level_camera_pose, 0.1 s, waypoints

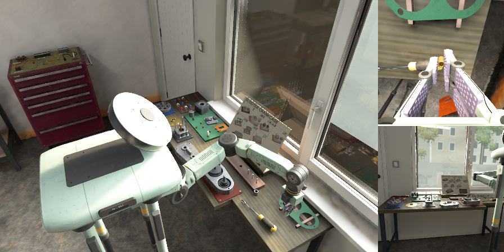R 416 1087 754, 0 100 0, 49 0 -87, 9. Base. Camera 1209, -3 60 80, 100 4 0
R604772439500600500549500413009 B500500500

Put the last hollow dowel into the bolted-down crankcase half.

R601763442500600500549500413000
